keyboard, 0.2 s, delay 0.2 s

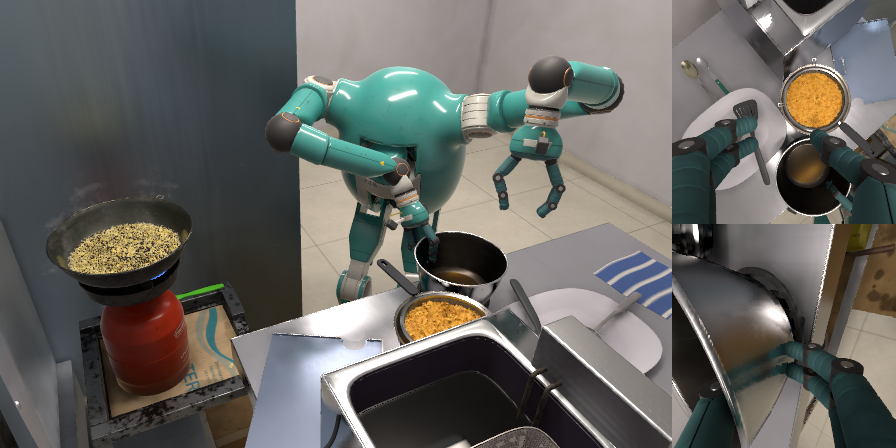R 254 814 1104, 39 80 -46, -46 60 66, 0, tips 0 -9 146, 12 8 147, -12 8 146. L 361 510 858, -10 94 -33, -96 0 30, 50, tips 0 34 146, 12 -34 146, -12 -33 147. Camera 1641, 1 54 84, 100 -2 0

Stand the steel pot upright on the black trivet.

R> z25 thumb 0 -14 -1 index 0 13 -1 middle 0 13 0
